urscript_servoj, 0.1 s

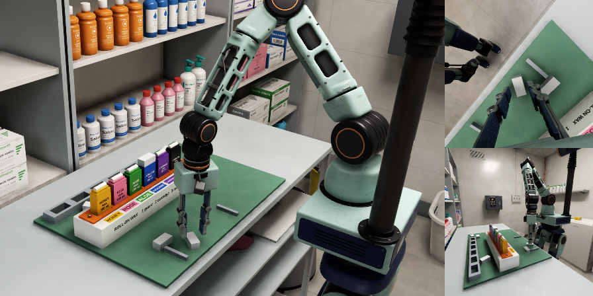R joints 10 38 46 127 -51 35 -70, 360 186 65, 1 0 -100, 58 82 0, 41. Torso joints 435. Base. Camera -249 1133 847, 44 -78 -44, -85 -52 6
servoj([0.1672, 0.6648, 0.7971, 2.2197, -0.8927, 0.6105, -1.2250])
rq_move(179)
set_torso([0.435])
set_base([0.000, 0.000, 0.0000])

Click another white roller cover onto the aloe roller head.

servoj([0.1248, 0.6986, 0.7424, 2.2192, -0.9489, 0.5727, -1.1843])
